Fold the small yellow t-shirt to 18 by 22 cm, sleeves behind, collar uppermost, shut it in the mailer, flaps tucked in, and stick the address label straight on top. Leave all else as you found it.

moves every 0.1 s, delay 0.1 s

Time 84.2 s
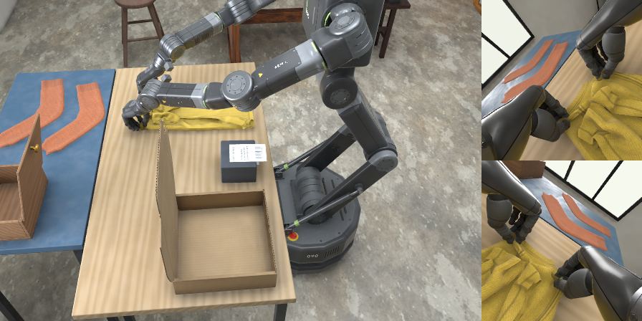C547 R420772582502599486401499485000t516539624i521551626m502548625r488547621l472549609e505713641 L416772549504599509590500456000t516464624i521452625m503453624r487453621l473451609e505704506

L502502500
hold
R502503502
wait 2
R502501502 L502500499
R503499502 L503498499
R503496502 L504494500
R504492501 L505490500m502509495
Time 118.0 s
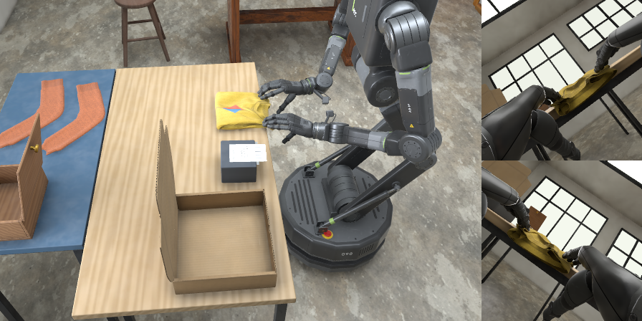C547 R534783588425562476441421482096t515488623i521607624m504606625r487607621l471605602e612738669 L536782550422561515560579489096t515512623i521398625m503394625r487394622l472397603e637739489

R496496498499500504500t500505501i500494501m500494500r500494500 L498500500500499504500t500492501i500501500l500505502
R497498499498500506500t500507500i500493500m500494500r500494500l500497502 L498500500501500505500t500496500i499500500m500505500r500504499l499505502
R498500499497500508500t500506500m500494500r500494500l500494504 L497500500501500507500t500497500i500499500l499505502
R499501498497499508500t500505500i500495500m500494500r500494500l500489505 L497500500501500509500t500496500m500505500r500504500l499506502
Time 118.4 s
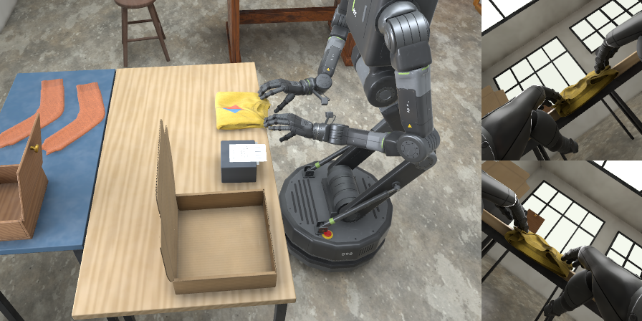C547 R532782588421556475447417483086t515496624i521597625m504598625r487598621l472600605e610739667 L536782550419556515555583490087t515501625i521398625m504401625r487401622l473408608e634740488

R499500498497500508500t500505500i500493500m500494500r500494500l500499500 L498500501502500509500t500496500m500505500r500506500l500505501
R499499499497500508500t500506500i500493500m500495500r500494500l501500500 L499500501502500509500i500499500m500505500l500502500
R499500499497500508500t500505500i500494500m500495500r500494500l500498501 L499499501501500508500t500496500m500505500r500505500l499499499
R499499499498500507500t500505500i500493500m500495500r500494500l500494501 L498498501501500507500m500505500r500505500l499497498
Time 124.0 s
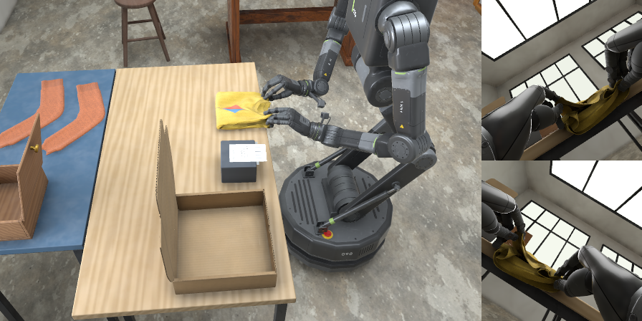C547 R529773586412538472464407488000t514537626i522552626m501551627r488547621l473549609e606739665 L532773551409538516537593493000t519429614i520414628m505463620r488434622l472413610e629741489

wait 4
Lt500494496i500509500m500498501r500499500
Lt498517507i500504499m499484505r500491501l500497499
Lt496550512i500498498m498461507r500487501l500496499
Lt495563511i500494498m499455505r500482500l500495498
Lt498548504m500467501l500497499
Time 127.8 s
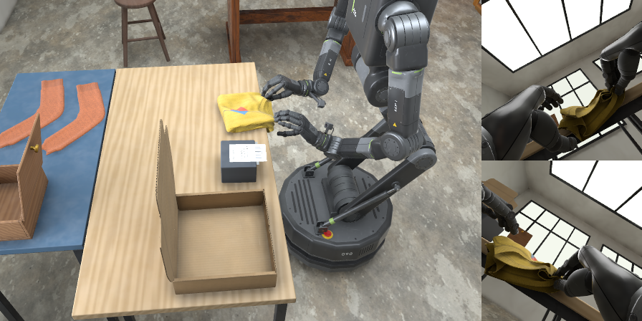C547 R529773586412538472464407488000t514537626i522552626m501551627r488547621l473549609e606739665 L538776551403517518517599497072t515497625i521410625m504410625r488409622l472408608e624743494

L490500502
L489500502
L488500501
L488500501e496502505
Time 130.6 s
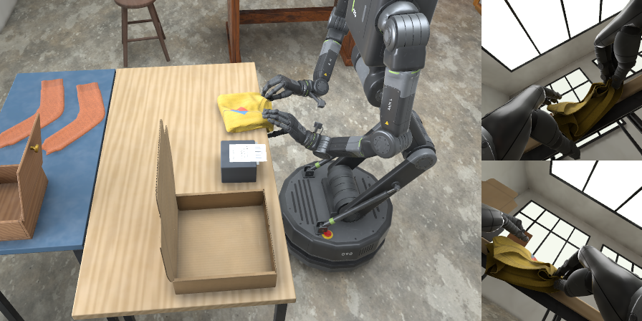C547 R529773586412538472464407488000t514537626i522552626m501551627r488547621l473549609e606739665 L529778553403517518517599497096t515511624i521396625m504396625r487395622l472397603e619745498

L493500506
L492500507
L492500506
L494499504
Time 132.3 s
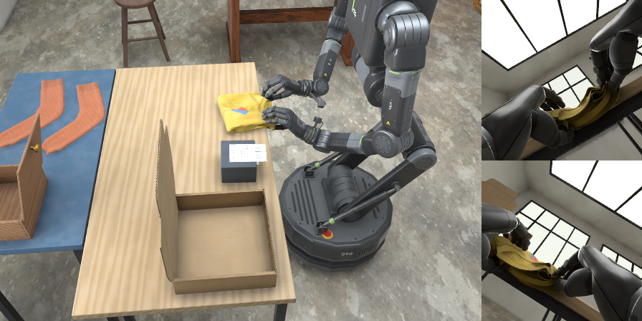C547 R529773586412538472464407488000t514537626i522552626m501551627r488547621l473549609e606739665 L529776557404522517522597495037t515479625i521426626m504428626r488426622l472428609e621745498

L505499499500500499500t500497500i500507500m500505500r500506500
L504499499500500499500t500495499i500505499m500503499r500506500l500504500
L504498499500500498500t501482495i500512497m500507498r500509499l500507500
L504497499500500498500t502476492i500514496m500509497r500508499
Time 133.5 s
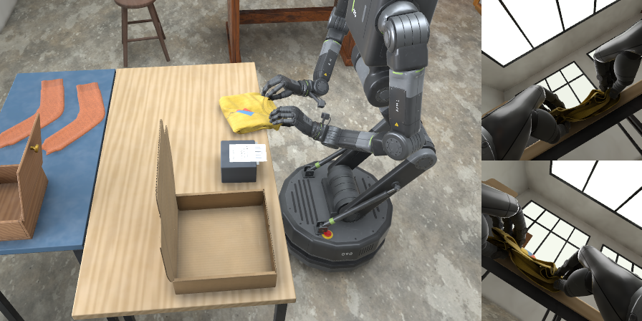C547 R529773586412538472464407488000t514537626i522552626m501551627r488547621l473549609e606739665 L535774556406528517528596495014t516468623i521439625m504438625r487442622l473441609e627743494

L501497499499500498500e507498499
L501498499t499500500
L501497499500500499500t499500500
L500497499500500499500
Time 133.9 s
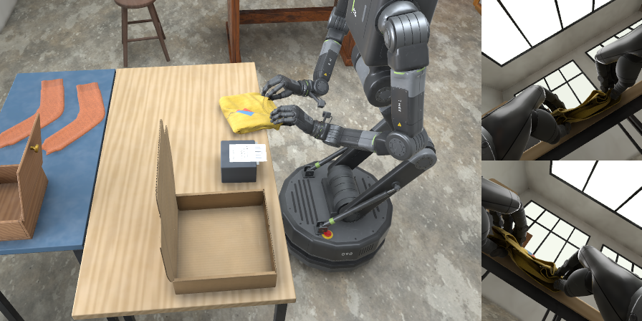C547 R529773586412538472464407488000t514537626i522552626m501551627r488547621l473549609e606739665 L535773556406530516530595494016t516469624i521439625m504438625r487443622l473441609e629742493

hold
Lt499500500
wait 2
Lt500492498i500504499m500503499
Lt502479493i499511496m500506498l500501500
Lt504468485i499517493m500510496
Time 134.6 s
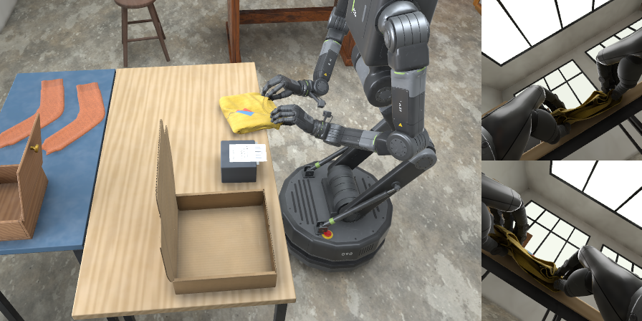C547 R529773586412538472464407488000t514537626i522552626m501551627r488547621l473549609e606739665 L535772556406531516530595494011t516466623i521441625m504439625r487443622l473442609e629742493

Lt504469484i499518493m501510496r500502500l500501500
Lm501510496
Lt504470485m501510496l500501500
Lt504469484i498519492m500511496r500503499l500502500
Lm500512496l500503500
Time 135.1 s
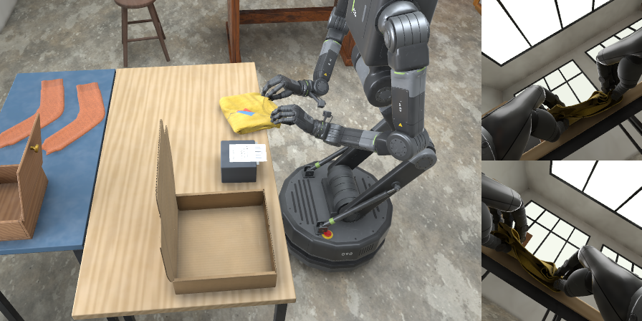C547 R529773586412538472464407488000t514537626i522552626m501551627r488547621l473549609e606739665 L535772556406531516530595494005t516461622i522442625m504440625r487444622l472443609e629742493

Lt504468483i497520491m500513495r500504499
Ll500502500
Li497520491
Li499521491
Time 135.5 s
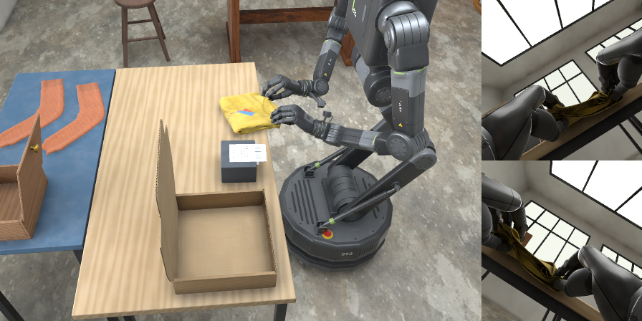C547 R529773586412538472464407488000t514537626i522552626m501551627r488547621l473549609e606739665 L535772556406531516530595494004t515461622i521443625m503442625r487447622l472446609e629742493

hold
Lt504467483m501513495r501503500l500501500
Li492518492
hold
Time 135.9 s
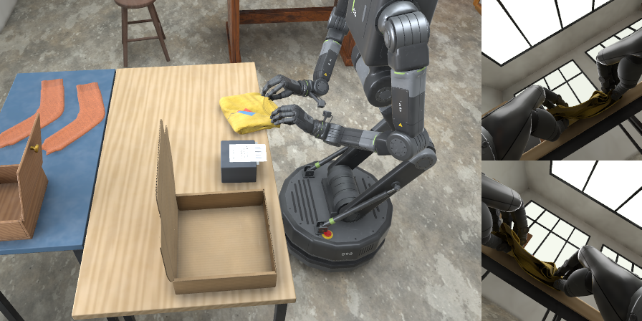C547 R529773586412538472464407488000t514537626i522552626m501551627r488547621l473549609e606739665 L535772556406531516530595494001t515460622i529447624m503441626r487447623l472447609e629742493

Lt505467483m502515494r500503499l500501500
hold
Lt505467482r500503499l500501500
Lt505467482r501504499l500501500
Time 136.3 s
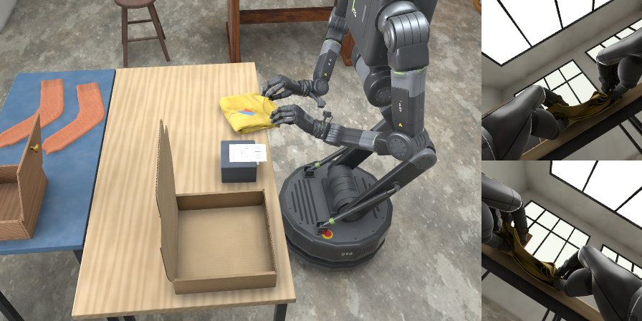C547 R529773586412538472464407488000t514537626i522552626m501551627r488547621l473549609e606739665 L535772556406531516530595494000t515459623i529447625m505441627r487449623l472449609e629742493

Lm500516493
R499497500 L499498499500501499500
R499495500500500499500 L499496499500502499500
R499492500 L498493499500503498500i490517493
R499489500500500498500 L497491499501503498500l501501500
R499486501500500498500 L495489498501504498500t505466481i490517492
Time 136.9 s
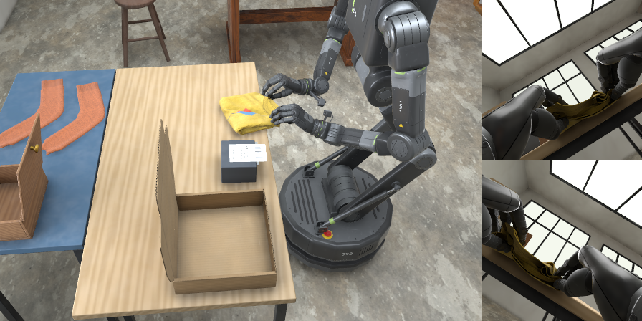C547 R529771586412539472463408488000t514537626i522552626m501551627r488547621l473549609e607739667 L535770556407532519532595493000t515459623i529448625m503442627r487449623l472449609e630741490

R499483501500500497500 L494487497500505497500i490517492m501516493r500503499
R499480500501500497500 L493484497500505497500l500501500
R498477500501500496500 L491481497501506496500i491518491
R496474499500500495500 L488479497501507495500t506465481i492519491
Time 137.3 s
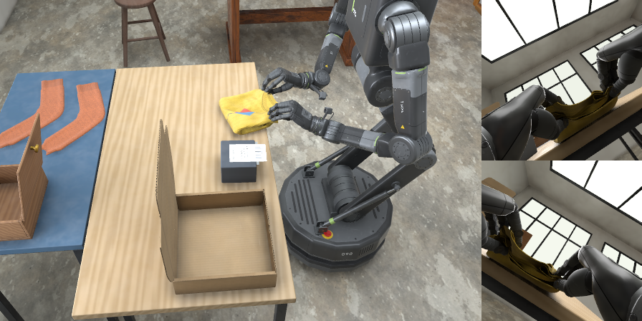C547 R529763586414543472459410488000t514537626i522552626m501551627r488547621l473549609e609737671 L533765555410536525535593492000t514459623i528447625m501442627r487450622l473450609e629739484

R493472499500500494500 L485476496502507493500e499493485
R490470498501500493500 L483475496502507493500i494521490e498494487
R488470498501500492500 L482474496502507493500i498524489m504516492r501503499l500501500e496495489
R486469498500500493500 L480473497502508493500e494496491
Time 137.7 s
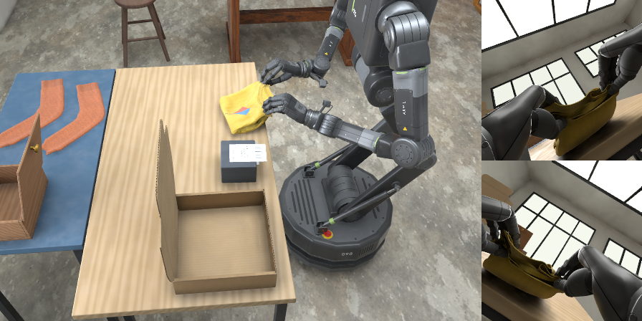C547 R526752585418551472451414487000t514537626i522552626m501551627r488547621l473549609e610735673 L527756554417543535542590490000t513459623i523445626m501442627r487450622l472451609e627736479

R485468497500500493500 L480473497502508492500e496498496
R484468497500500493500 L481474496502507492500m503517492e499502503
R485470497500500493500 L483474496502506493500e501505508
R487475498501500494500 L487476497501504495500e494502502
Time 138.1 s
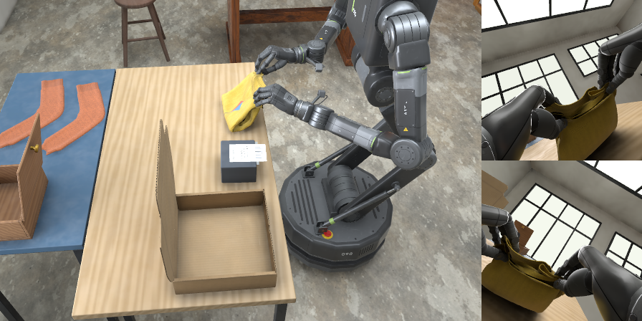C547 R521740584424559472442419487000t514537626i522552626m501551627r488547621l473549609e605736672 L519745553426551544551585487001t512459623i521445626m504441628r487450623l472451609e626737479

R490479498501500496500 L490478499501502497500e484495488
R490482499500500497500 L491483499500501497500e473488475
R488480498500501496500 L490482498500500496500e464481468
R485475498500501495500 L489478497500500494500
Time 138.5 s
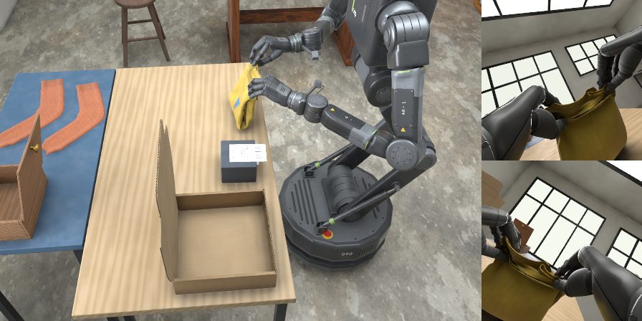C547 R517732584428564473437423487000t514537626i522552626m501550627r488547621l473549609e597736671 L516737553430554547555583486001t512459623i521445626m505441628r487450623l472451609e617733471

R483471497500500494500 L488474497500500494500
R483471498501499494500 L487473497500500494500
R485472498501500494500 L489474498501500494500
R486472499500500495500 L490474499501500494500
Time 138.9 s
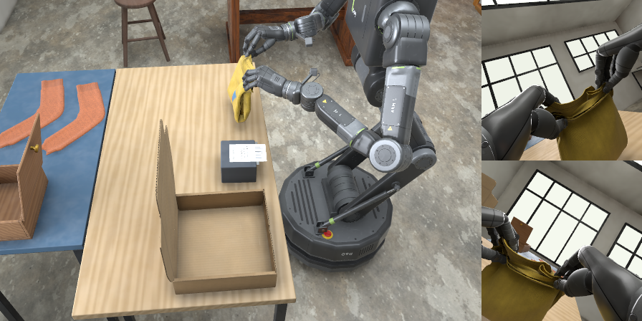C547 R511722583433569473432428486000t514537626i522552626m501550627r488547621l473549609e587735668 L511728552434559547560579487001t512459623i521445626m505441628r487450623l472451609e604725463

R488473499500500496500 L492474499500500495500
R491475500500500497500 L493475499r501507496
R493478500 L494478500500501498500
R494481500500500499500e480492495 L494481500
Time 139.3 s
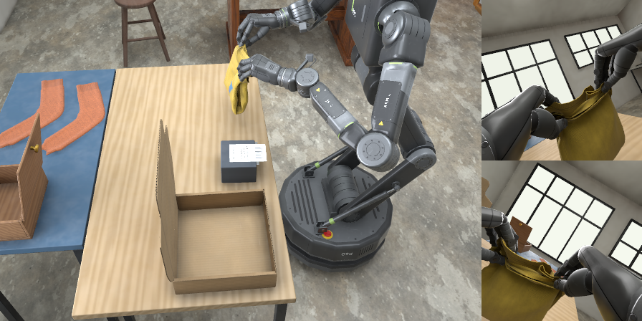C547 R506711582437573473427433486000t514537626i522552626m501550627r488547621l473549609e574732663 L508717551438563547566574487001t512459623i521445626m505441628r487451622l472451609e592716458

R495484500500500499500 L496484500500500499500
R496486501500500499500 L497487500500500499500r502505498
R497489501 L498489500500500499500e491490496
R498491501500500499500 L498491500
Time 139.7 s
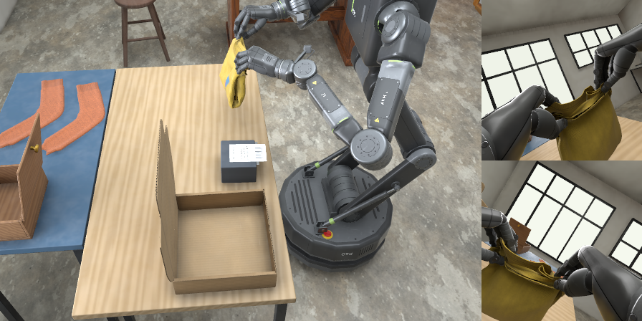C547 R504705582438574473426434486000t514537626i522552626m501550627r488547621l473549609e568729662 L506711551439564547567573487001t512459623i521445626m505441628r487452622l472451609e588713457

L499494500
R500497500
hold
hold
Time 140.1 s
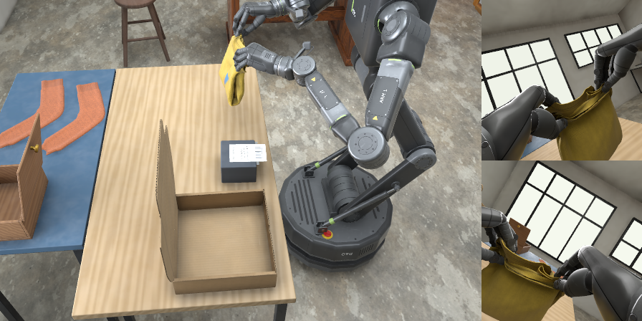C547 R504703582439575473426434486000t514537626i522552626m501550627r488547621l473549609e566729661 L505709551440564547567573487001t512459623i521445626m505441628r488452622l472451609e587712456

hold
hold
R501499501
R501499502 L501498501
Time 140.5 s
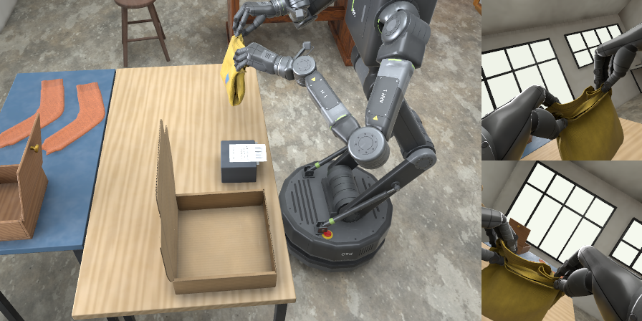C547 R504703582439575473426434486000t514537626i522552626m501550627r488547621l473549609e566729661 L505709551439564547567573487001t512459623i521445626m505441628r488452622l472451609e587712456

R501499502
hold
L501499500
hold
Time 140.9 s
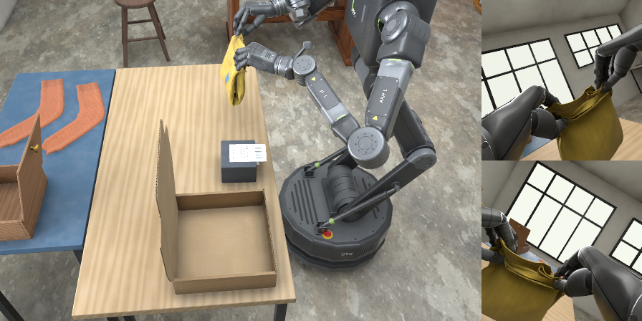C547 R504703582439575473426434486000t514537626i522552626m501550627r488547621l473549609e567729662 L506709551440564548567573487001t512459623i521445626m505441628r488452622l472451609e587712456

hold
hold
hold
hold
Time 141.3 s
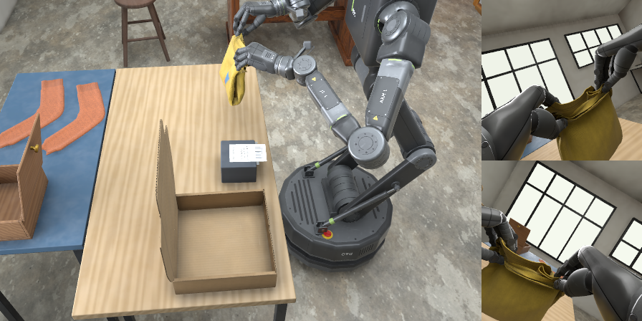C547 R504703582439575473426434486000t514537626i522552626m501550627r488547621l473549609e567729662 L506709551440564548567573487001t512459623i521445626m505441628r488452622l472451609e587712456

B500502500
B500506500
B500513500
B500520500
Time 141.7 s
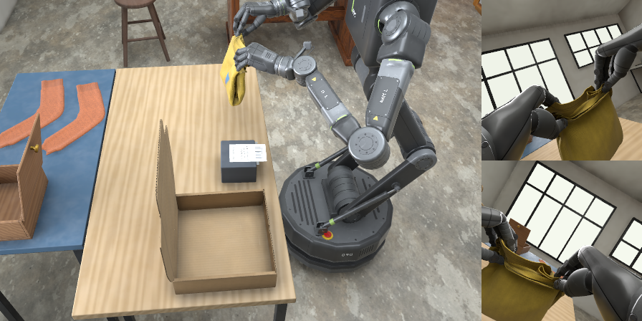C547 R504703580439574473426434486000t514537626i522552626m501550627r488547621l473549609e567729659 L506709549440564547567573487001t512459623i521445626m505441628r488452622l472451609e587712453

B501526500
B501532500
B501538500
B501542500
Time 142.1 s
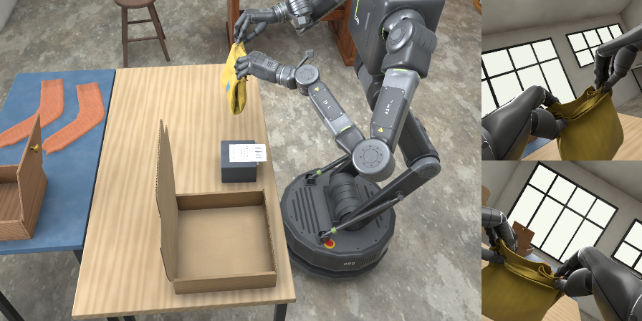C547 R504703566439575473426434486000t514537626i522552626m501550627r488547621l473549609e567729645 L506709535439564547567573487001t512459623i521445626m505441628r488452622l472451609e587712440

B501547500
B501552499
B501556499
B502559500
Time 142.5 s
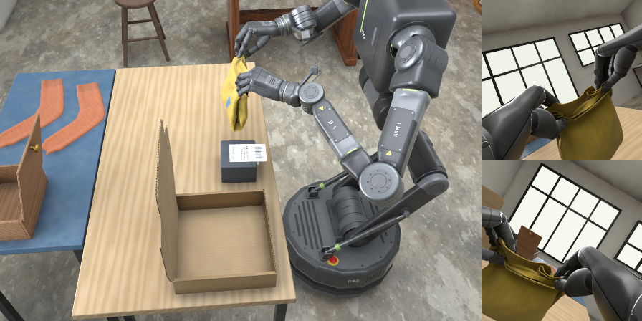C547 R505703548439575473426434486000t514537626i522552626m501550627r488547621l473549609e568729629 L507709517440564547567573487001t512459623i521445626m505441628r488452622l472451609e588712424

B502562500
B501563500
B501565500
B502566500
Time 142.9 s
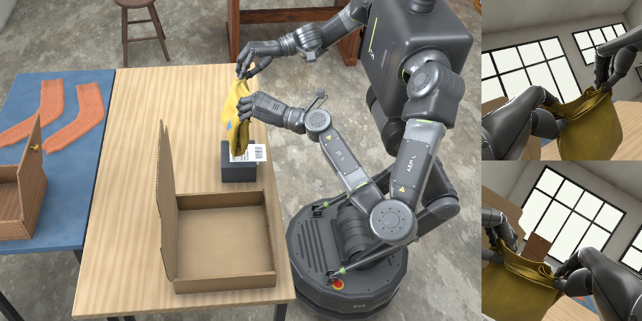C547 R506703516439575473426434486000t514537626i522552626m501550627r488547621l473549609e569729595 L508709485440564548567573487001t512459623i521445626m505441628r488452622l472451609e589712390

B502566499
R500499501 B502566499
B501564500
B501563500
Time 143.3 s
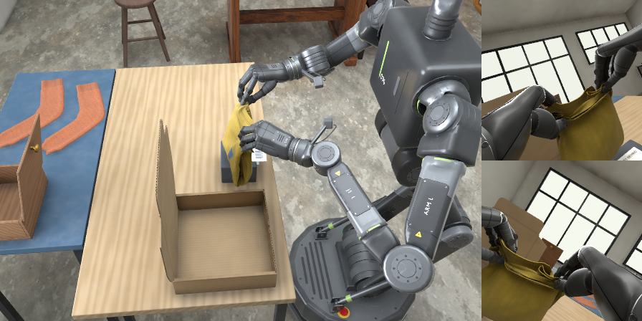C547 R507703491439575474426434486000t514537626i522552626m501550627r488547621l473549609e570729574 L509709460440564548567573487001t512459623i521445626m505441628r488452622l472451609e589712368

B501560500
B502556500
B502553500
B501548500
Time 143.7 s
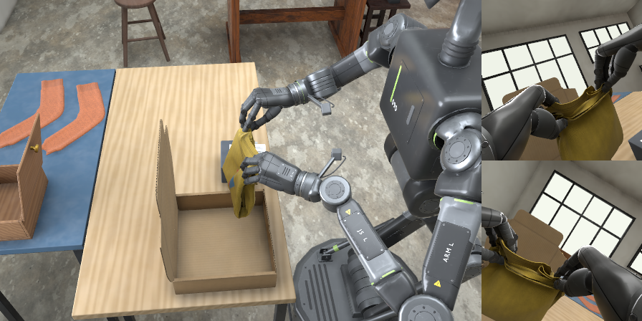C547 R508703461439575474426434486000t514537626i522552626m501550627r488547621l473549609e571729541 L510709430440564548567573487001t512459623i521445626m505441628r488452622l472451609e590712336

B501544499
L501499502 B501539499
B501533500
B500528500
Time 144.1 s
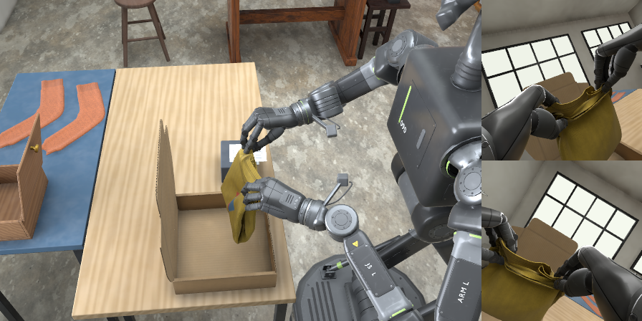C547 R509703444439575474426434486000t514537626i522552626m501550627r488547621l473549609e572729524 L510709413440564548567573487001t512459623i521445626m505441628r488452622l472451609e591712318

B500522500
B500516500
B501509500
hold
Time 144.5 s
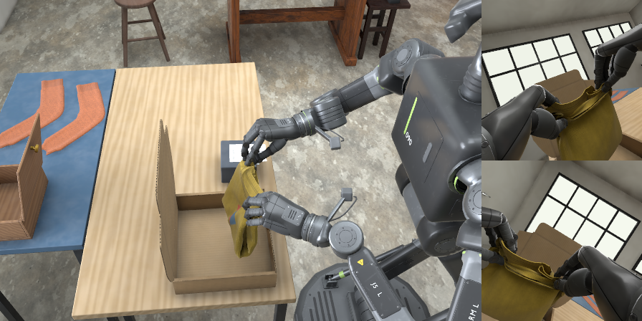C547 R509703437439575474426434486000t514537626i522552626m501550627r488547621l473549609e572729517 L511709406440564548567573487001t512459623i521445626m505441628r488452622l472451609e591712311

hold
hold
hold
hold
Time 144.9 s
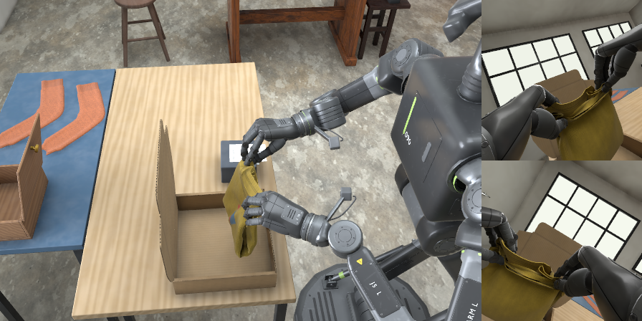C547 R509703438439575474426434486000t514537626i522552626m501550627r488547621l473549609e572729516 L510709407440564548567573487001t512459623i521445626m505441628r488452622l472451609e591712311

L500499500
hold
L500499501
hold
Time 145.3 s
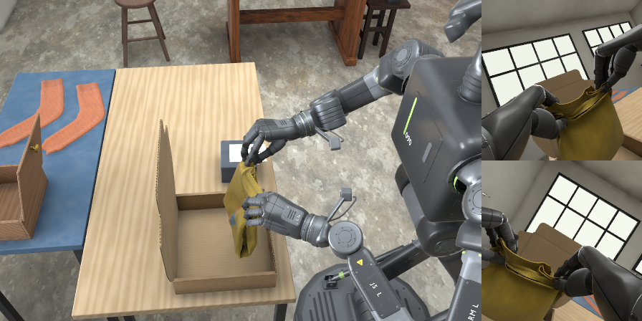C547 R509703437439575474426434486000t514537626i522552626m501550627r488547621l473549609e572729516 L510709406440564548567573487001t512459623i521445626m505441628r488452622l472451609e591712311

hold
hold
hold
hold
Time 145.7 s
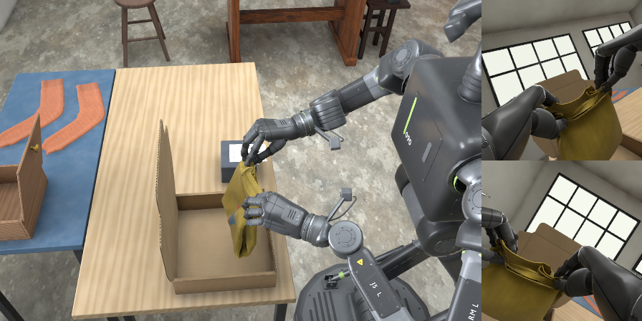C547 R509703437439575474426434486000t514537626i522552626m501550627r488547621l473549609e572729516 L510709406440564548567573487001t512459623i521445626m505441628r488452622l472451609e591712311

hold
hold
R497500502 L497500501
R492501502 L493502501
R488503502 L488504502
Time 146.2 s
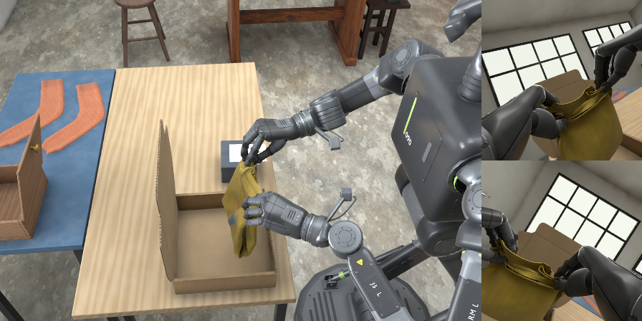C547 R508703437439575474426434486000t514537626i522552626m501550627r488547621l473549609e572729517 L510709407440564548567573487001t512459623i521445626m505441628r488452622l472451609e590712312

R484504503 L484505502
R481506503 L482506503
R479508503 L480509503500500499500
R478511503500499499500 L477512503
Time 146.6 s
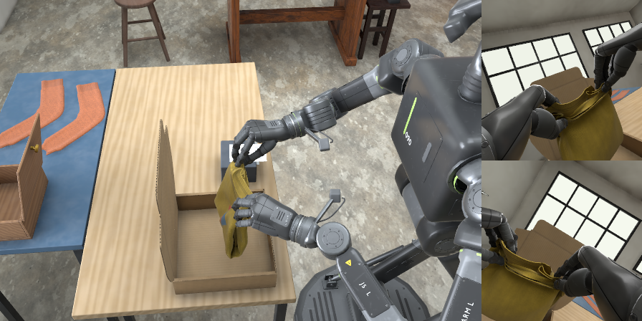C547 R501705438439575474426434486000t514537626i522552626m501550627r488547621l473549609e571728518 L503712407440564548567573487001t512459623i521445626m505441628r488452622l472451609e587714315

R477512504 L476513502
R478514504 L478515502501500499500
R481516502 L481517502
R483518501500500499500 L483519501
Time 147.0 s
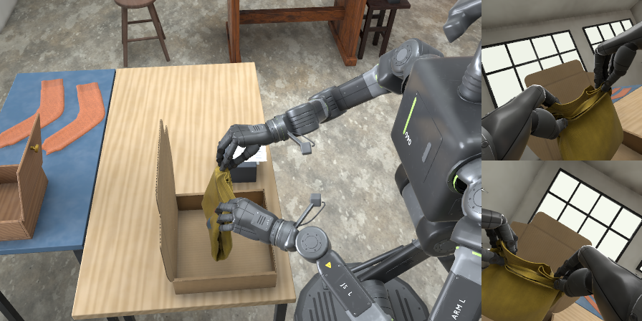C547 R492711439440575473425435485000t514537626i522552626m501550627r488547621l473549609e571727519 L493718409441565548568572487001t512459623i521445626m505441628r488452622l472451609e583717319

R485520501e501500501 L484522500500501499500e496506509
R487523501500500499500 L485524500e496506509
R488525501500500499500 L486525501500501499500
R491524501500500498500 L490526500501500498500
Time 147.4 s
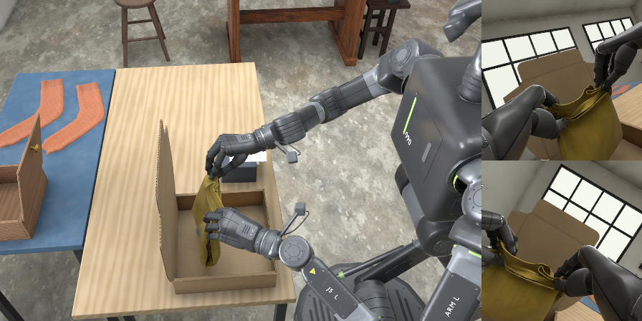C547 R485720440441576473424436485000t514537626i522552626m501550627r488547621l473549609e572728518 L486728409442565549569571487001t512459623i521445626m505441628r488452622l472451609e582720324

R494523501 L493524500
R499522501 L497521500
R503520501 L501519500
R507518501 L504517500
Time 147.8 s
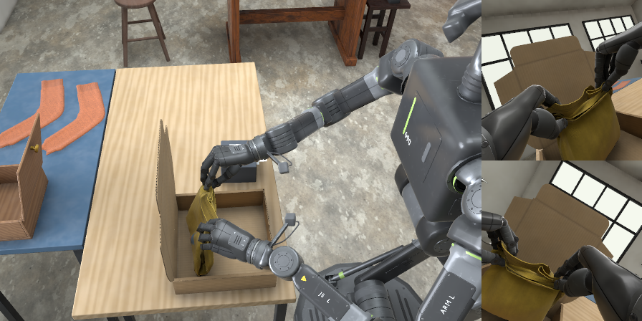C547 R483730440443577473423438485000t514537626i522552626m501550627r488547621l473549609e576731518 L483738409443566550570570488001t512459623i521445626m505441628r488452622l472451609e585725328

R510516501500500501500 L505516500500501501500
R512516501 L506515500
R513516501500500501500 L507515500
R513515501e516506502 L508513501500500501500
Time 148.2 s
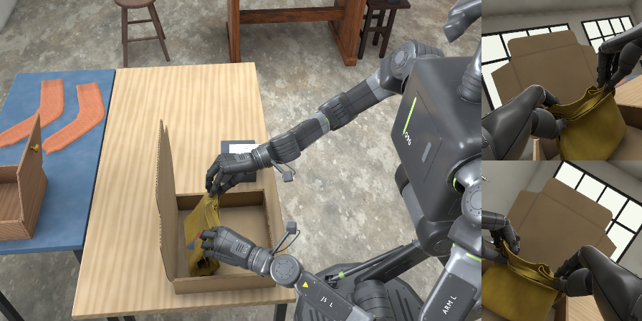C547 R487738440442577473424437485000t514537626i522552626m501550627r488547621l473549609e582734517 L485745409443565550569571487001t512459623i521445626m505441628r488452622l472451609e589730331

R514516501500500501500e516506502 L509513500
R515515502500500502500 L511513501500500501500
R517516502 L512513501500500502500
R517514501500500502500 L513512501
